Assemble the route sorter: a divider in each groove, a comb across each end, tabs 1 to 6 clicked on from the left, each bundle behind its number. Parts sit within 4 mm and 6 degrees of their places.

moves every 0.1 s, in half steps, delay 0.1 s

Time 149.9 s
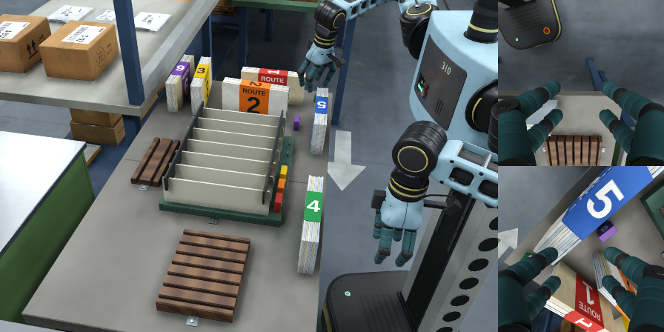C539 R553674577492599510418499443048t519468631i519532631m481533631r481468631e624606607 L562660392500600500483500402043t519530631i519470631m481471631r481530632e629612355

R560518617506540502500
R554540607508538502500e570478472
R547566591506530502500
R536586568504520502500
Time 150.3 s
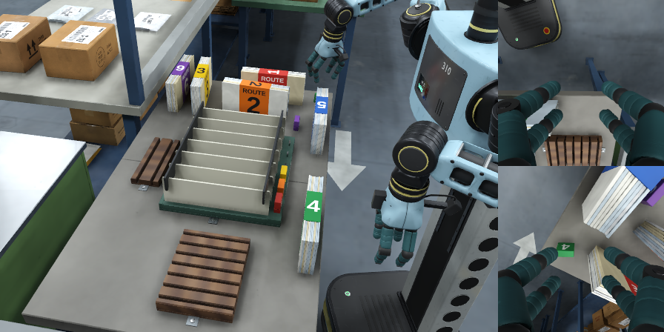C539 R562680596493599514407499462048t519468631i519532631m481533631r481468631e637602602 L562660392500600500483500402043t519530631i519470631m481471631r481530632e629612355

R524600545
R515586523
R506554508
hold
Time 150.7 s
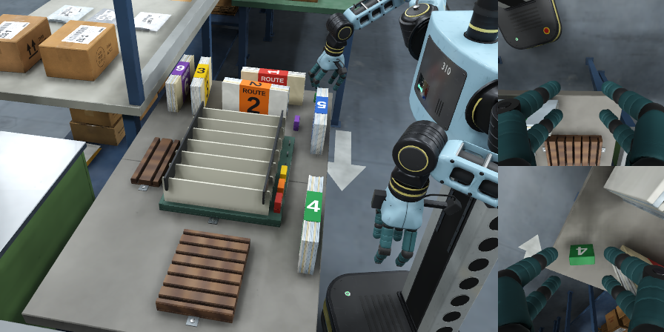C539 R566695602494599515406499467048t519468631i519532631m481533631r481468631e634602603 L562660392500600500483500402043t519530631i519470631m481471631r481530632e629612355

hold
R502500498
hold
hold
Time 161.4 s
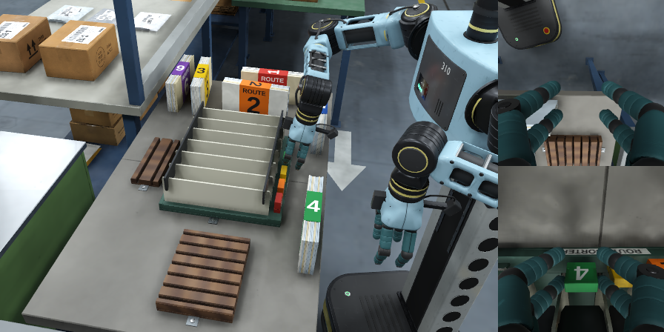C539 R531697504483598503482500402033t519475631i519525631m481525631r481475631e557639576 L562660391500600500483500402043t519530631i519470631m481471631r481530632e629611355

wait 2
Rt500495500i500505500m500495498r500504498
Rm500496498r500503498
Rm500497498r500503498
Rm500497499r500502499
Rm500498499r500501499
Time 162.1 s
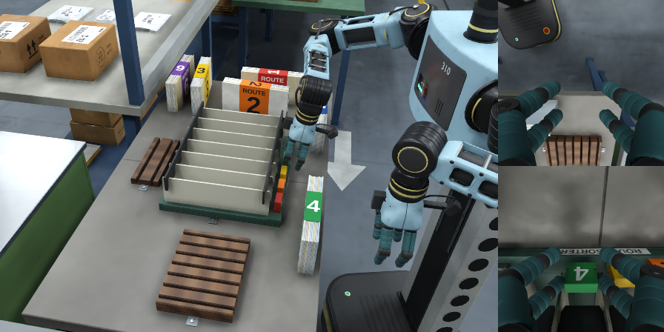C539 R530697504483598503482500402042t519471631i519529631m481526630r481474630e557639576 L562660391500600500483500402043t519530631i519470631m481471631r481530632e629611355

Rm500499500
Rr500500499
Rm500500501r500499500
Rm500501500
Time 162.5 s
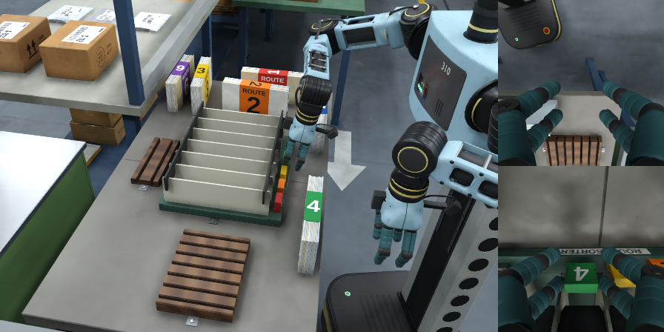C539 R530697504483598503482500402043t519470631i519529631m481526630r481474630e557639576 L562660391500600500483500402043t519530631i519470631m481471631r481530632e629611355

Rm500501500r500499501
Rm500502500r500498501
Rm500503501r500498501
Rr500498501
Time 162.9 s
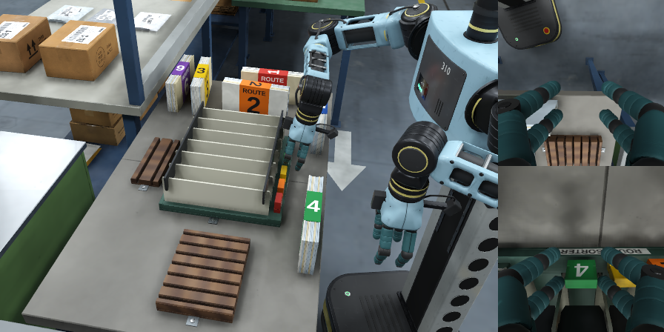C539 R531697504483598503482500402043t519470631i519529631m481527630r481472630e557639576 L562660391500600500483500402043t519530631i519470631m481471631r481530632e629611355

hold
R502488502m500502500
R502468502m500502500
R504460508500500494500
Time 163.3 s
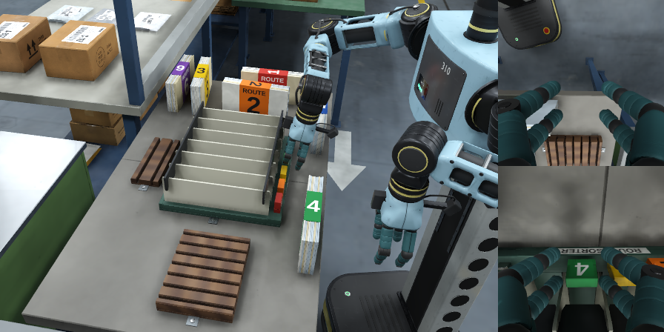C539 R531695504483598503482500402043t519470631i519529631m481529631r481470631e556638577 L562660391500600500483500402043t519530631i519470631m481471631r481530632e629611355

R505468522499500486500
R506482534495500478500
R506490542493500474500
R506500536495500476500
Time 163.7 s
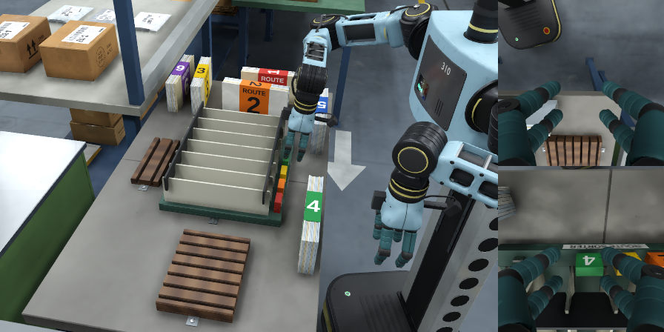C539 R531690508493600501482500402043t519470631i519529631m481530631r481470631e558636580 L562660391500600500483500402043t519530631i519470631m481471631r481530632e629611355

R505512522
R501524510
R502532504
R502528502
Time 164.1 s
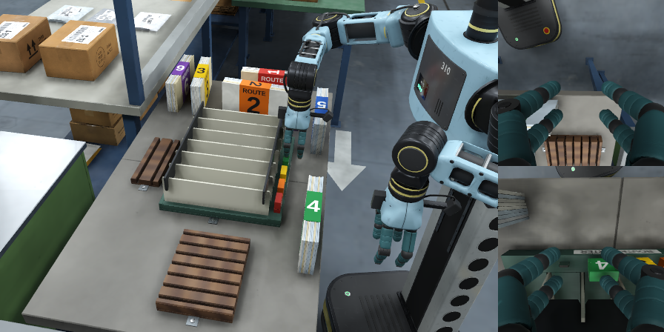C539 R532693510500600500482500402043t519470631i519529631m481529630r481470631e560637582 L562660391500600500483500402043t519530631i519470631m481471631r481530632e629611355

hold
hold
Rm500502503
hold
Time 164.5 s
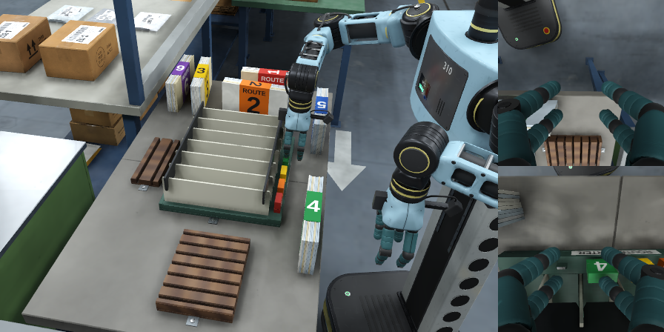C539 R532694510498600498482498402043t519470631i519529631m481529629r481470631e560637583 L562660391500600500483500402043t519530631i519470631m481471631r481530632e629611355

hold
R502494506m500502504
R502470506m500503504
R502436504
R500408504502502498500t500497500i500503500m500503500r500497500e486462499
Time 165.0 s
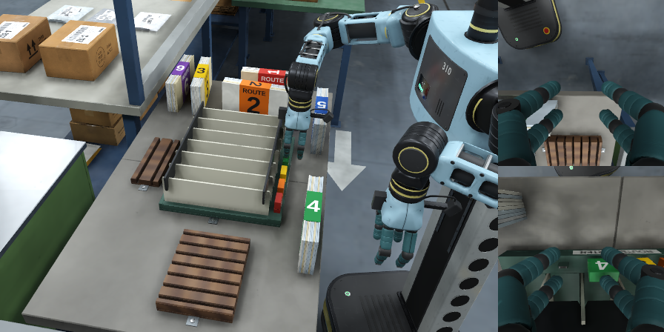C539 R532691511499600499482499402043t519470631i519529631m481531632r481470631e560636582 L562660391500600500483500402043t519530631i519470631m481471631r481530632e629612355

R491406518500506498500m500502499
R474422535500514498500m500501498
R457448556498526496500
R444470571498538496500
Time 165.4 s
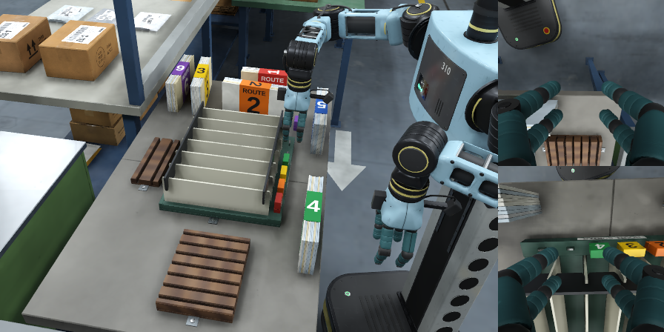C539 R529676514500600499477500403048t519468631i519532631m481533632r481468631e560629585 L562660391500600500483500402043t519530631i519470631m481471631r481530632e629611355

R436486581498544496500
R431494588498548496500
R429498592498548496500
R427498594498548498500
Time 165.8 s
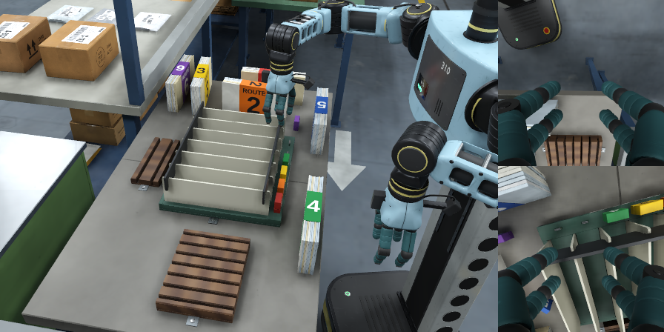C539 R518674528503600497453499412048t519468631i519532631m481532631r481468631e563628589 L562660392500600500483500402043t519530631i519470631m481471631r481530632e629611355

R427500594498548498500
R427500594498548498500
R427500594498548498500
R427500592498548498500
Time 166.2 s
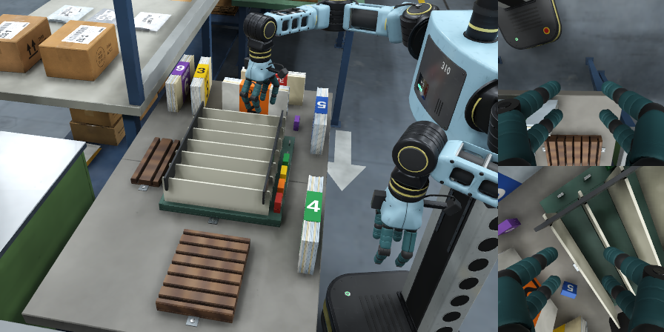C539 R505674544505600495430499428048t519468631i519532631m481532631r481468631e564627590 L562660392500600500483500402043t519530631i519470631m481471631r481530632e629611355

R433508585498548498500
R440518577498546498500e485498485
R451544563500536500500e483506483
R461568550500524500500e485516481
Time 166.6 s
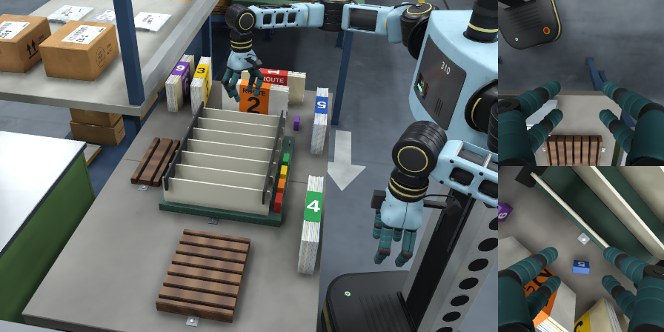C539 R493676558505599491413500450048t519468631i519532631m481533631r481468631e562627588 L562660392500600500483500402043t519530631i519470631m481471631r481530632e629611355

R476592529e493524484
R489600515502504502500
R498574504
R502540500
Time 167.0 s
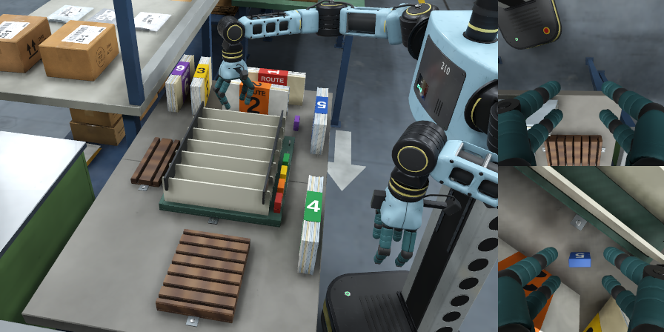C539 R489691563505599490410501457048t519468631i519532631m481533631r481468631e561631585 L562660392500600500483500402043t519530631i519470631m481471631r481530632e629611355

hold
hold
hold
R502500500
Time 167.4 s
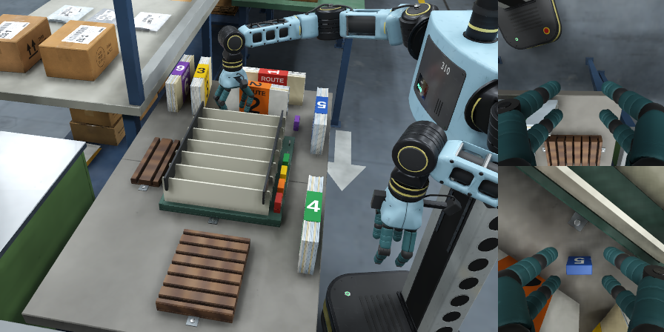C539 R489694563505600491410500457048t519468631i519532631m481533631r481468631e561632585 L562660392500600500483500402043t519530631i519470631m481471631r481530632e629611355

hold
R504502500
R506512500
R508528502
R508542502
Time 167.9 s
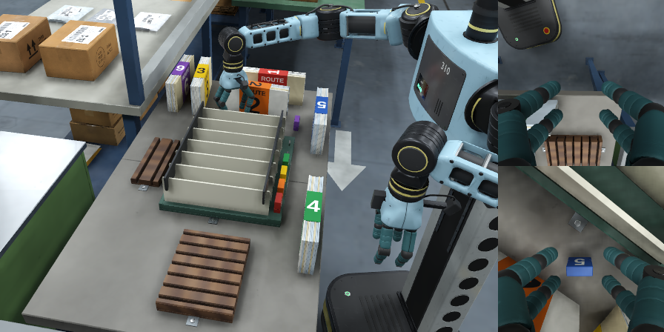C539 R489696563504600491410500457048t519468631i519532631m481533631r481468631e561632586 L562660392500600500483500402043t519530631i519470631m481471631r481530632e629611355

R506550502
R502538500
R502520500
hold
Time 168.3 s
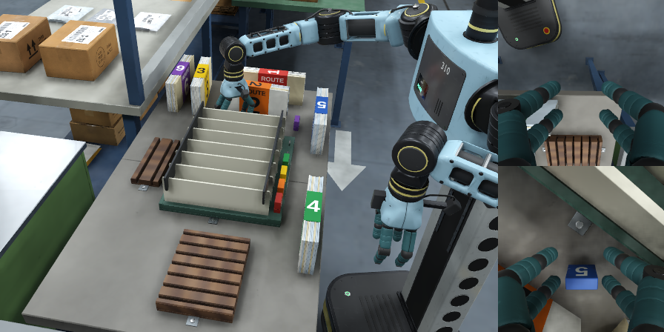C539 R490703563505599491410500457048t519468631i519532631m481533631r481468631e561635585 L562660392500600500483500402043t519530631i519470631m481471631r481530632e629611355

Rt500505500i500495500m500495500r500505500
hold
Rt500505500m500495500r500505500
Rt500505500i500495500m500495500r500505500
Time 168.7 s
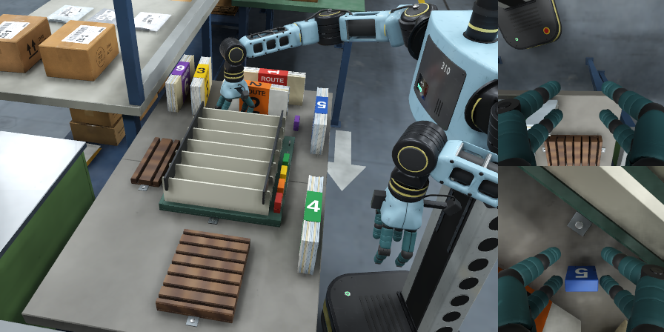C539 R490703563505600491410500457040t519472631i519528631m481529631r481471631e561635585 L562660392500600500483500402043t519530631i519470631m481471631r481530632e629611355

Rt500503499i500496499m500496499r500504499
Rt500508498i500488497m500489497r500512497
Rt500503499i500497499m500496499r500504499
Rt500506499i500491498m500490498r500511498
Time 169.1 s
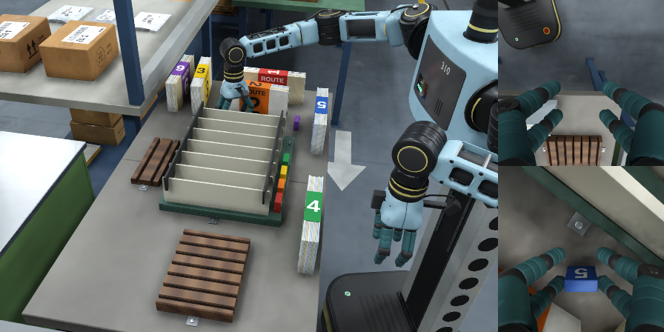C539 R490703563505600491410500457026t519478630i519520629m481525630r481475631e561635585 L562660392500600500483500402043t519530631i519470631m481471631r481530632e629611355

Rt500497502i500504502m500499501r500501501
R502492500t500497502
R502480500t500496501
R502448500m500498500
R502416500m500497500r500502499
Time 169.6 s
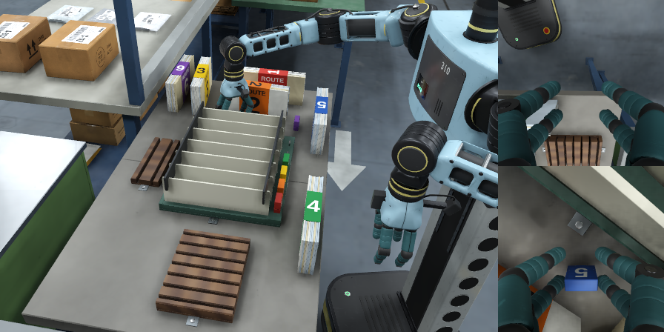C539 R490699563504600491410500457032t519476631i519524631m481526632r481474632e561634585 L562660392500600500483500402043t519530631i519470631m481471631r481530632e629611355

R502386500i500501500
R504372500500498500500
R511376491500494500500m500497499r500503499
R523392479500488500500
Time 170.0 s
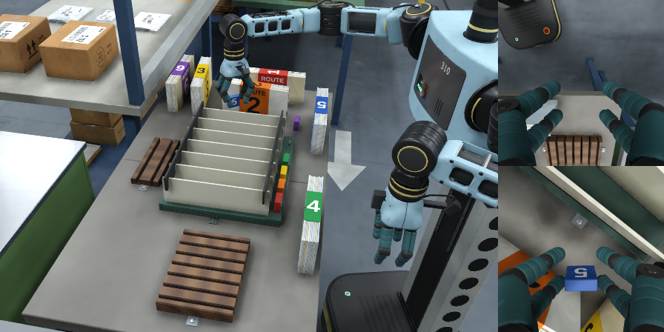C539 R490680562504600491410499456033t519476631i519524631m481526632r481474631e562628588 L562660392500600500483500402043t519530631i519470631m481471631r481530632e629611355

R542426458500476498500m500496499e511474515
R559462439500464498500r500504499
R572486428500456498500m500496499
R578496420500452498500
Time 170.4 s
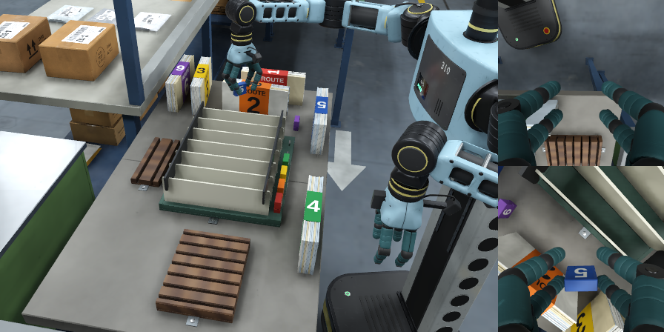C539 R498670554505600493419499441033t519476631i519525631m481526631r481474631e564625591 L562660392500600500483500402043t519530631i519470631m481471631r481530632e629611355

R580498418498450498500
R583500416498450498500r500504499
R583500416498450498500m500496499
R580500418500450498500r500505499
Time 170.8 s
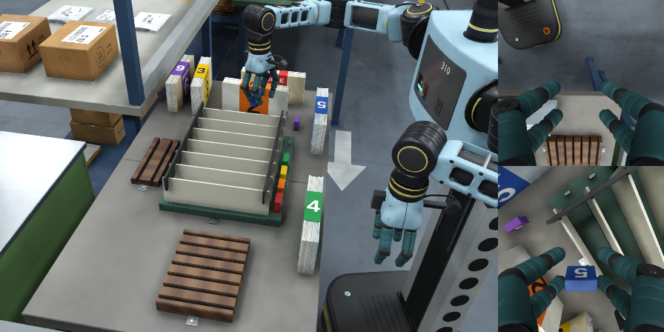C539 R512670540507600494440500420033t519476631i519525631m481525631r481474631e566626592 L562660392500600500483500402043t519530631i519470631m481471631r481530632e629611355

R580500418500450498500m500495498
R580502418498450498500
R580502418498450498500
R574510424498452498500e475510473
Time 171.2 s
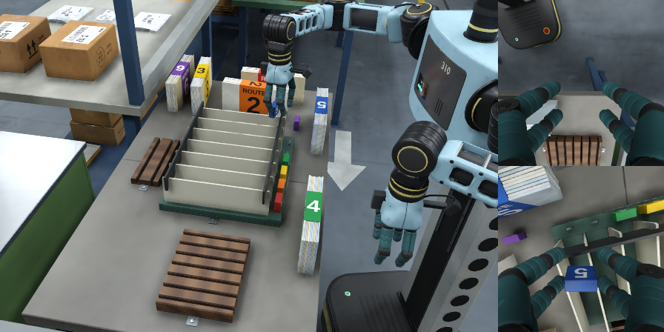C539 R525670526508600497465500406033t519476631i519525631m481525631r481475631e564627590 L562660391500600500483500402043t519530631i519470631m481471631r481530632e629611355

R559536441500464498500m500495499e481514477
R540568460500476498500r500506499
R521594481
R510602493
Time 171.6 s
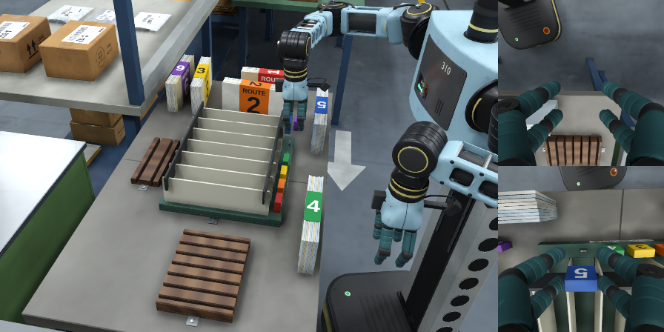C539 R533680518509600499482501402033t519476631i519525631m481525631r481475631e562631586 L562660391500600500483500402043t519530631i519470631m481471631r481530632e629611355

R506574500m500494499
R504540502r500506499
hold
Rm500494500
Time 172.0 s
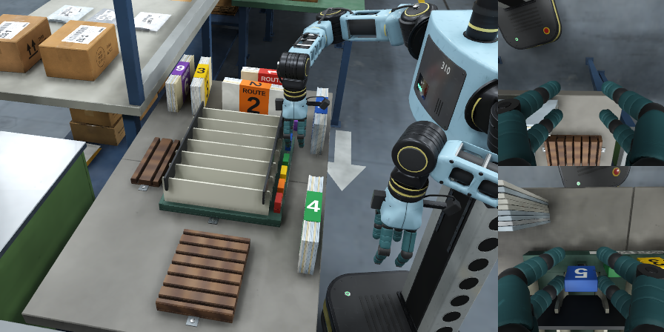C539 R533689517510600499482500402033t519476631i519525631m481525631r481475631e563634586 L562660392500600500483500402043t519530631i519470631m481471631r481530632e629611355

hold
R502498500r500507499
Rm500493499
hold
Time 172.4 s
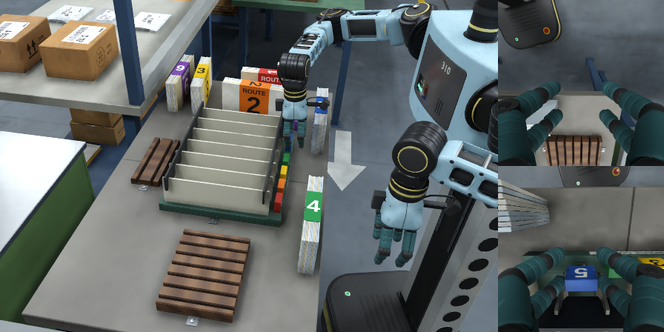C539 R533689517510600499482500402033t519476631i519525631m481525632r481475631e563634586 L562660391500600500483500402043t519530631i519470631m481471631r481530632e629611355

hold
R502510502498500500500m500493498
R502520502
R500524502498502500500r500507498
R500520500m500493498
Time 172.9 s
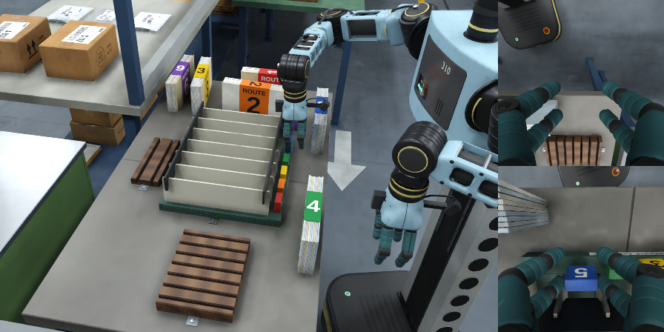C539 R533691517510600498482500402033t519476631i519525631m481525632r481475632e563635586 L562660391500600500483500402043t519530631i519470631m481471631r481530632e629611355

R502516500
R502512500
R502508500m500492498
hold
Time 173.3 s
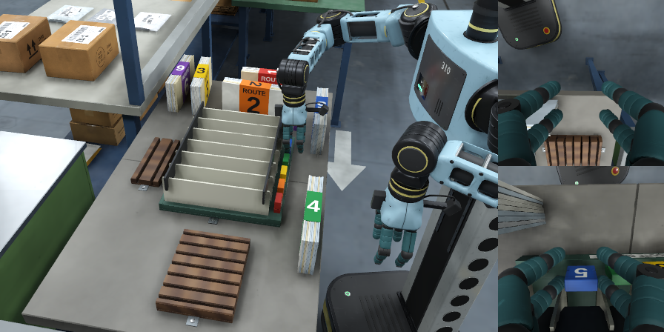C539 R533694517510599498481499402033t519476631i519525631m481525631r481475631e563636586 L562660391500600500483500402043t519530631i519470631m481471631r481530632e629611355

Rr500508498
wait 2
R502500502
R502502504t500495500i500505500m500497498r500503498
Rm500498498r500502498
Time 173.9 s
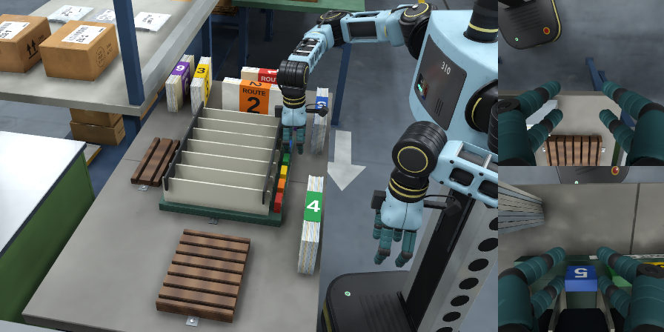C539 R533695517510599497481499402034t519475631i519525631m481525631r481475631e563636586 L562660391500600500483500402043t519530631i519470631m481471631r481530632e629611355

Rm500499498r500501499
Rt500498500m500500499r500500499
Rm500500499
Rm500501500r500499500
Rm500501500r500499500
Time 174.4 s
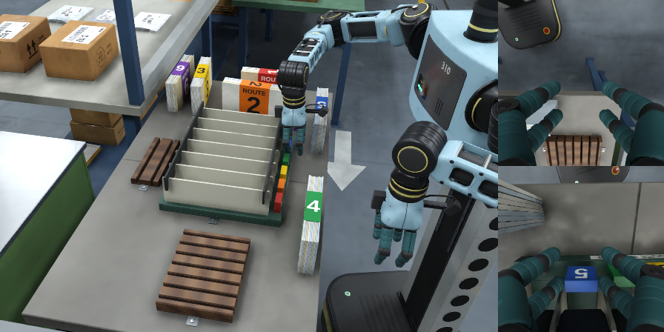C539 R533695517510599497481499402043t519471631i519529631m481527630r481474630e564636586 L562660391500600500483500402043t519530631i519470631m481471631r481530632e629611355

Rr500498501
Rm500502501r500497501
Rm500503501
hold
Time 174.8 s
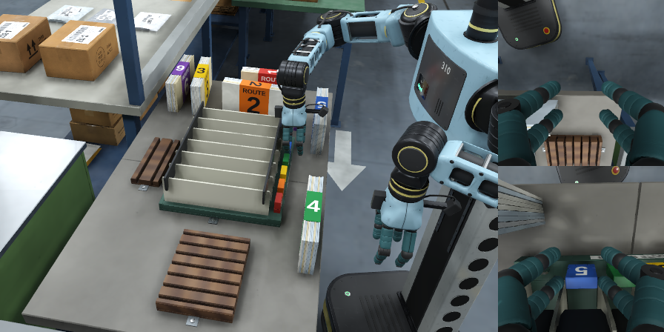C539 R533695517510599497481499402043t519471631i519529631m481528630r481471631e564636586 L562660391500600500483500402043t519530631i519470631m481471631r481530632e629611355

hold
R502478500
R504462506500500502500
R509464528501498512500
R515484551505498520500
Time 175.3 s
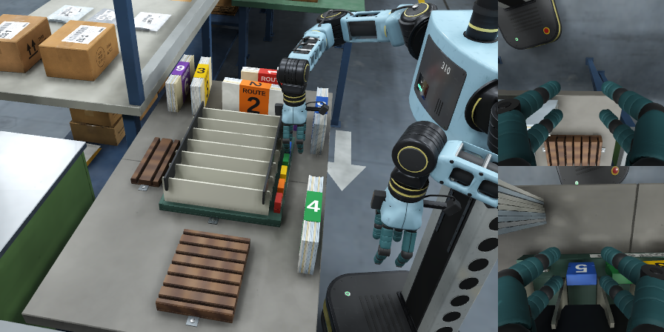C539 R533691518509600497481499402043t519471631i519529631m481530631r481471631e564635588 L562660391500600500483500402043t519530631i519470631m481471631r481530632e629611355

R514506547
R509520528503500510500
R503528510
R502532502
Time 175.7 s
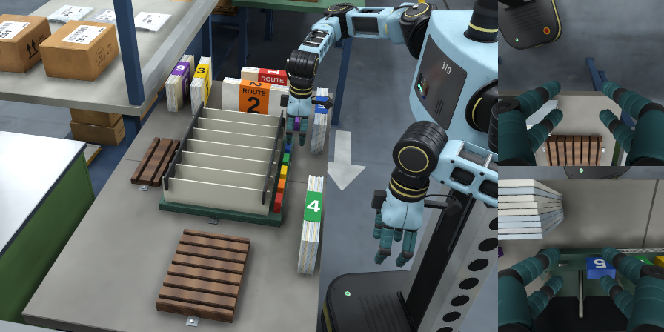C539 R534692525500600500482500402043t519471631i519529631m481530631r481471631e569633593 L562660392500600500483500402043t519530631i519470631m481471631r481530632e629611355

R502524500
hold
Rm500502503
Rm500503503
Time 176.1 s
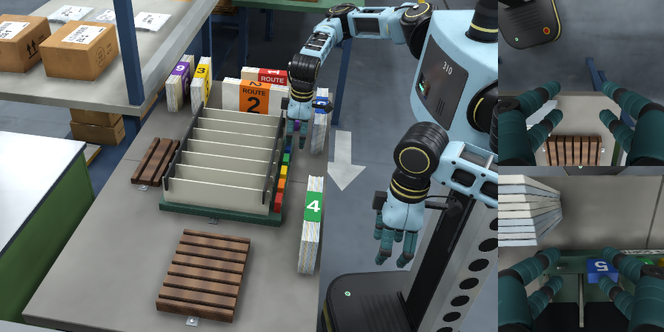C539 R534694524498600499482498402043t519471631i519529631m481528629r481471631e570634593 L563660391500600500483500402043t519530631i519470631m481471631r481530632e629611355

Rm500503504
Rm500504504
R502504504
R502482504504500494500m500505504
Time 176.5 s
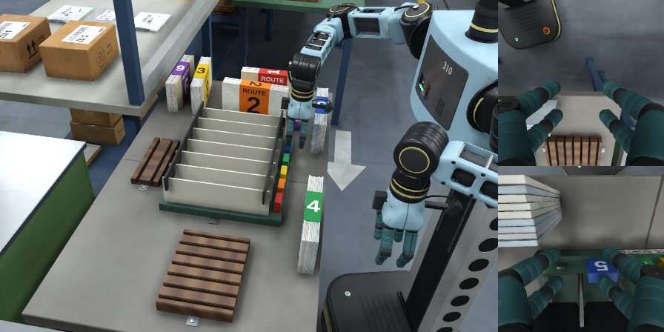C539 R534693524497600498482498402043t519471631i519529631m481528630r481471631e570634593 L563660391500600500483500402043t519530631i519470631m481471631r481530632e629611355

R503458514
R507432528
R517428555502500496500t500497500i500503500m500502499r500497500
R526440585500500494500m500500498
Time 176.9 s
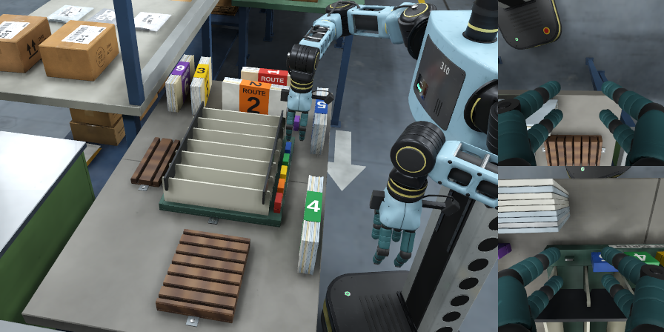C539 R535685528500600500482499402043t519470631i519530631m481533633r481470631e572630596 L562660391500600500482500402043t519530631i519470631m481471631r481530632e629611355

R530464610499500490500
R530484624499502488500
R531506626499502488500
R530528624499502488500
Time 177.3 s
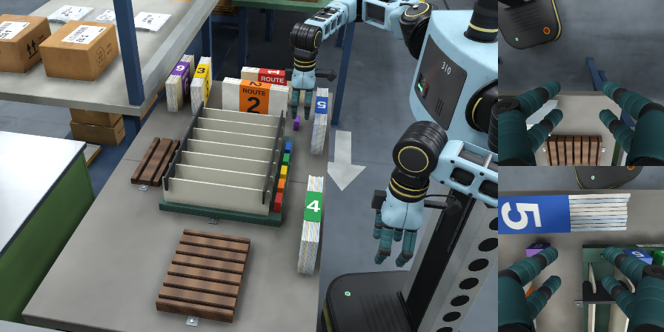C539 R540681548505600498481499402048t519468631i519532631m481532631r481468631e588621605 L562660392500600500483500402043t519530631i519470631m481471631r481530632e629611355

R527550604
R520572575500500494500
R514570545
R507546522
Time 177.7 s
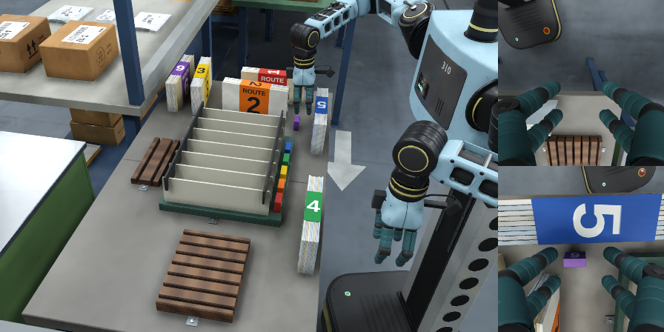C539 R543691562510599497481499402048t519468631i519532631m481532631r481468631e597618608 L562660392500600500483500402043t519530631i519470631m481471631r481530632e629611355

hold
hold
hold
hold
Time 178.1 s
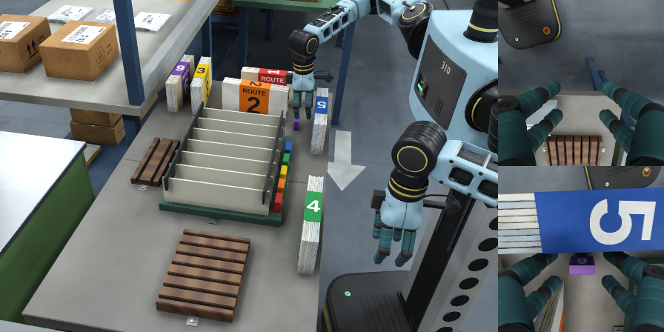C539 R544694563510599498481500402048t519468631i519532631m481532631r481468631e598618608 L562660392500600500482500402043t519530631i519470631m481471631r481530632e629611355

hold
R500500498
hold
hold
hold
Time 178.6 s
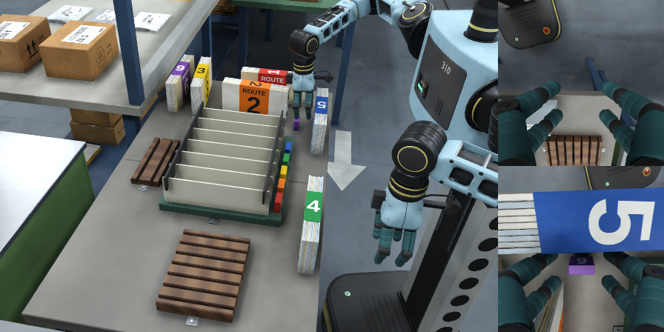C539 R543694563510600498481500402048t519468631i519532631m481532631r481468631e597618608 L562660392500600500483500402043t519530631i519470631m481471631r481530632e629611355

R502514500
R504528500
R504544500
R502550498
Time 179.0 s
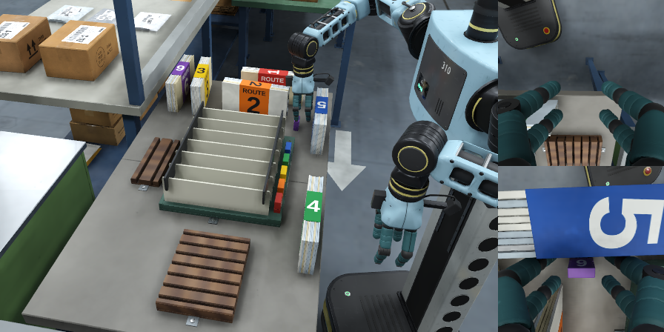C539 R544698563510599498481500402048t519468631i519532631m481532631r481468631e597619608 L562660392500600500483500402043t519530631i519470631m481471631r481530632e629611355

R502538498
hold
hold
Rt500505500i500495500m500495500r500505500
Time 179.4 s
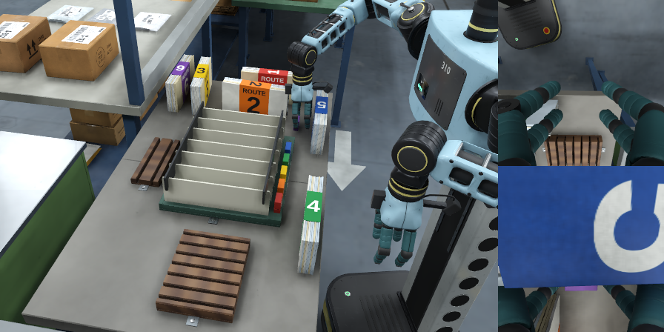C539 R544702563510599498481500402048t519468631i519532631m481532631r481468631e595621607 L562660392500600500483500402043t519530631i519470631m481471631r481530632e629611355

hold
R502500500t500505500i500495500m500495500r500505500
Rt500505500i500495500m500495500r500505500
Rt500504499i500493499m500493499r500506499
